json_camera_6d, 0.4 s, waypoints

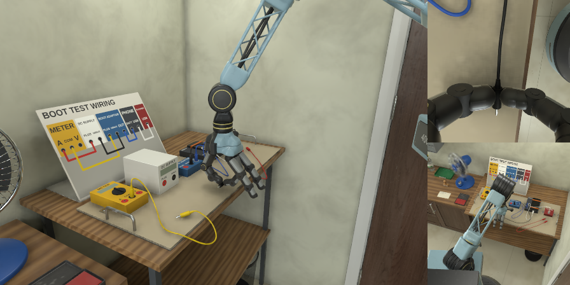R 31 131 937, 2 95 31, 86 14 -49, 4, tips 0 -16 158, 30 116 164, 0 12 160, -30 117 164. Base. Camera 452, 0 -95 -32
{"arm": {"position": [0.031, 0.131, 0.937], "rotation": [0.513, -0.276, 0.813, 0.858, 0.143, -0.494], "gripper": 0.004, "thumb": [0.000, -0.016, 0.158], "index": [0.030, 0.116, 0.164], "middle": [0.000, 0.012, 0.160], "ring": [-0.030, 0.117, 0.164]}, "base": [0.000, 0.000, 0.000]}

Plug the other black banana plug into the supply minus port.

{"arm": {"position": [0.031, 0.120, 0.933], "rotation": [0.513, -0.275, 0.813, 0.858, 0.142, -0.494], "gripper": 0.000, "thumb": [0.000, -0.010, 0.155], "index": [0.030, 0.111, 0.167], "middle": [0.000, 0.002, 0.155], "ring": [-0.030, 0.113, 0.166]}, "base": [0.000, 0.000, 0.000]}
